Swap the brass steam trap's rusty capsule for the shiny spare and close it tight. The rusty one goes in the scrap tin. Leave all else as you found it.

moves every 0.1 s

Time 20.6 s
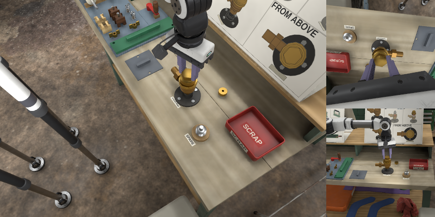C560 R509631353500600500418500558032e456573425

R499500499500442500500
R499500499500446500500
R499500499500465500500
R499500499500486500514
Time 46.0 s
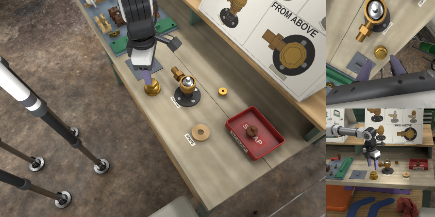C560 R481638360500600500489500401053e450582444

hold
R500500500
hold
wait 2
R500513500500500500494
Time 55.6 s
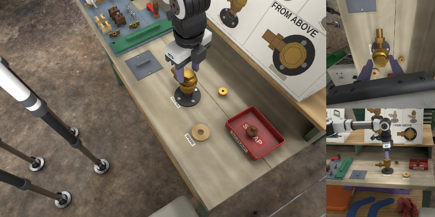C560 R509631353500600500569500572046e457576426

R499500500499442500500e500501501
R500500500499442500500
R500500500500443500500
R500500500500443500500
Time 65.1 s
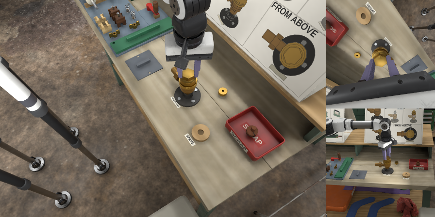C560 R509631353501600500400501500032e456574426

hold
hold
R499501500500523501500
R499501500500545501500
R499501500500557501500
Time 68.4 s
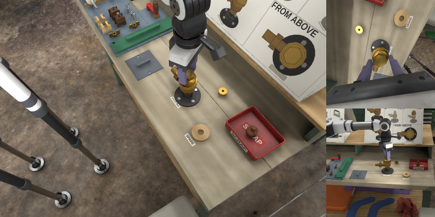C560 R509632353500600500449500414046e457577426

R501499500500496500500e500503500
R500499500500478500500e501503499
R500500500500457500500
R500501500500445500500
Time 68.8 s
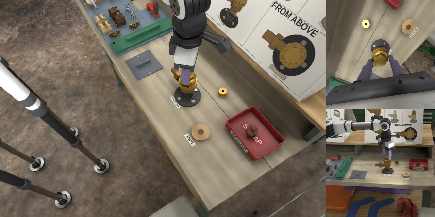C560 R509631353500600500486500401046e457578426

R500501500500443500500
R500500500500443500500
R500500500500443500500
R500500500500442500500
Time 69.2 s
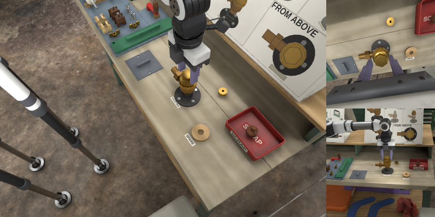C560 R509631353500600500562500421046e457577426

R500500500500442500500
R500500500499443500500
R500500500499443500500
R500500500500443500500e500503500
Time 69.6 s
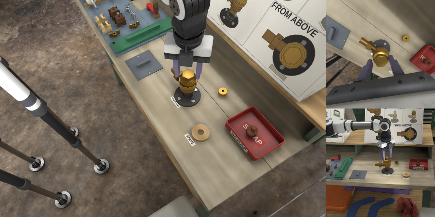C560 R509632353500600500598500480046e457577426

R500500500500443500500
R500500500500443500500
R500500500500442500500
R500500500500442500500
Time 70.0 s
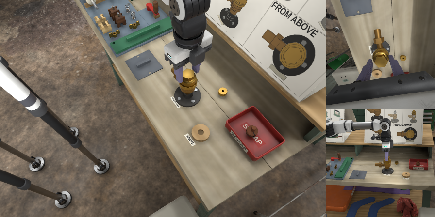C560 R509631353500600500576500565046e457577426

R500500500499443500500
R500500500499443500500
R500500500500443500500
R500500500500443500500
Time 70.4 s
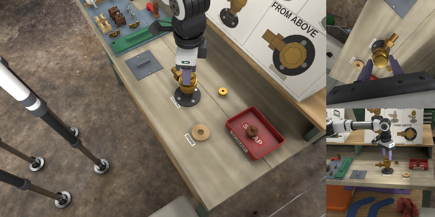C560 R509632353500600500506500600046e457576426

R500500500500443500500
R500500501500442500500
R500500500500442500500
R500500500500443500500
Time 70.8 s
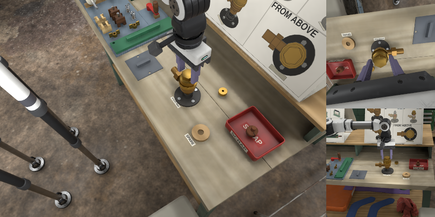C560 R509632353500600500432500573046e457575426

R500500500499443500500
R500500500499443500500e501502499
R500500500500446500500
R500500500500465501500
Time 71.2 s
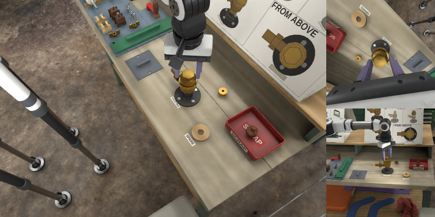C560 R509632353500600500400500506046e456575426

R500499500500486500500
R500500500500498500500
hold
R500500500500500500472
hold
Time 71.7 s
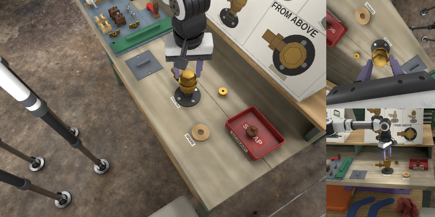C560 R509631353500600500400500500046e456575426

hold
hold
hold
hold
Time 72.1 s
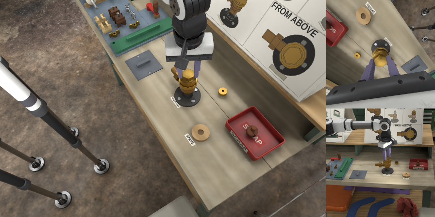C560 R509631353501600500400501500032e457575426

hold
hold
R499500500500522501500
R499500500500544501500
R499500500500555500500
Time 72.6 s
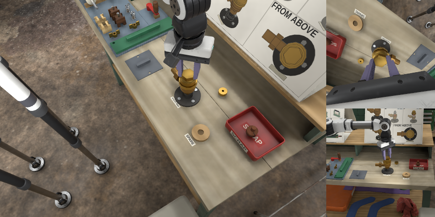C560 R509631353500600500404500528032e456575426

R498500500501555500500
R498500500501556500500
R498500500501556500500
R498500500500556500500
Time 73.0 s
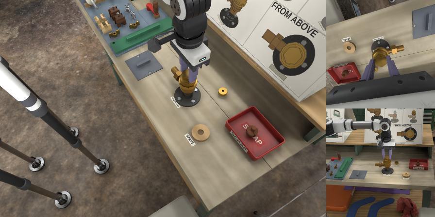C560 R509631353500600500460500591032e457575426

R498500500500556500500
R498500500500556500500
R498500500501556500500
R498500500501557500500e500505500
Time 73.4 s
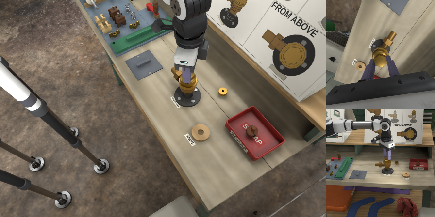C560 R509632353500600500535500594032e457576426

R498500501500557500500
R498500501501556500500
R498500501501556500500
R498500501501556500500
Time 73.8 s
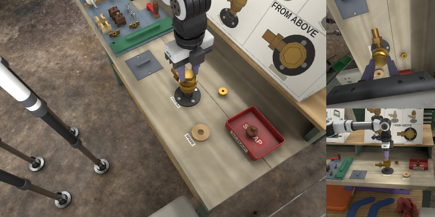C560 R509632353500600499591500541032e457577426

R498500501501556500500
R498500501501556500500
R499500501501556500500
R499500501501556499500
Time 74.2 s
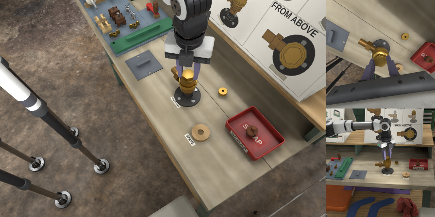C560 R509632353500600499594500466032e457577426

R499500501501556499500
R499500501501556499500
R499500501500556500500
R499500501500556500500
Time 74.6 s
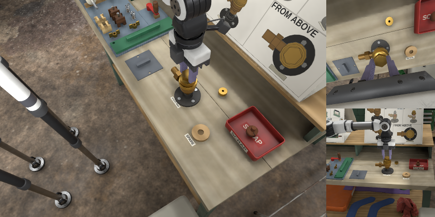C560 R509632353500600500543500410032e457577426

R499500501500556500500
R499500501500556500500e501504499
R499500501500554499500
R499500500500545499500
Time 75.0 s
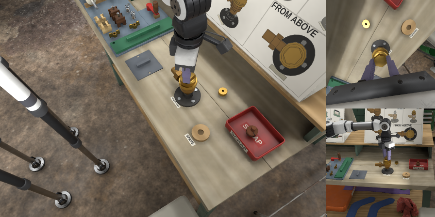C560 R509632353500600500477500403032e457578426

R499500500500535500500
R499500500501525500500
R499500500501517500500
R499500500501510500500
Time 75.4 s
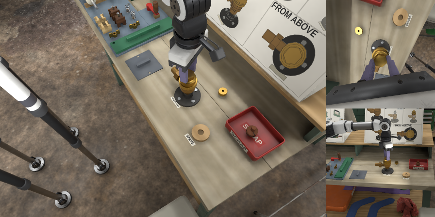C560 R509632353500600500445500417033e457578426

hold
R500500500
hold
R500500500500504500517
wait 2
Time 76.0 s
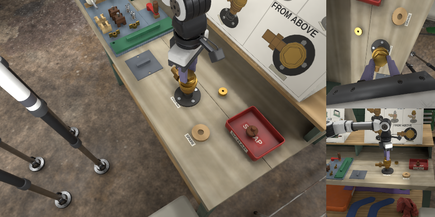C560 R509632353500600500443500418041e457578425

hold
hold
hold
R500499500
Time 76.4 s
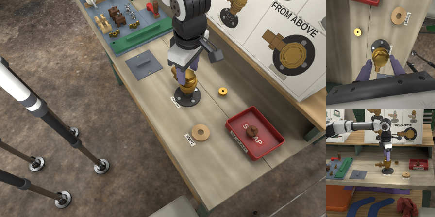C560 R509632353500600500441500419050e457578425

R500491500
R500480500499500498520
R498470500497500492500
R496464501495500485540
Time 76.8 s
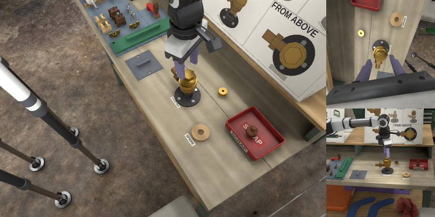C560 R508625353504600499441501419051e456574428

R492464503494500482500
R487467505493500481540
R482474506493500481530e482494537
R479480508493500481500
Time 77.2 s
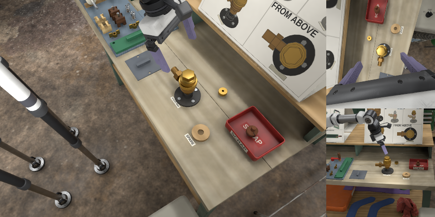C560 R503611355533594488443510419110e450569442

R478487508493500481500
R479491507493500481500
R483495505494500481500
R489497504494500483500
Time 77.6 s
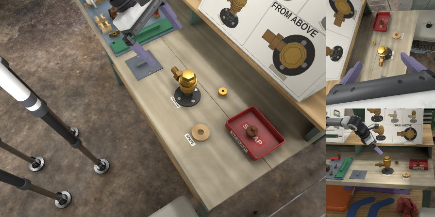C560 R495607358557579480447517417110e442570456

R494499502496500489500
hold
hold
hold
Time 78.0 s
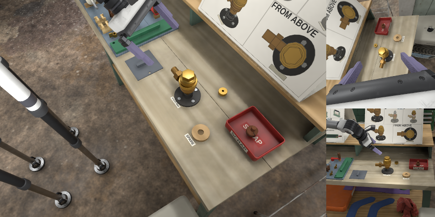C560 R494607358562575477448518417110e440571459

hold
hold
hold
hold
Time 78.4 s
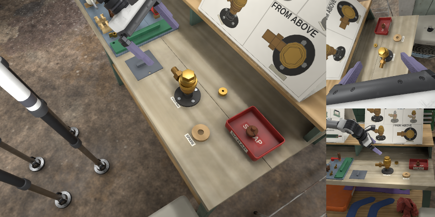C560 R494607358562575477448518417110e440571459

hold
hold
hold
hold
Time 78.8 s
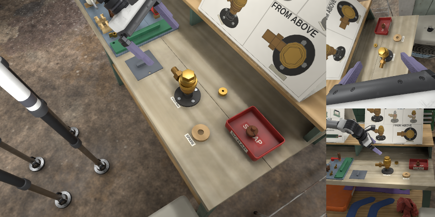C560 R494607358562575477448518417110e440571459

done
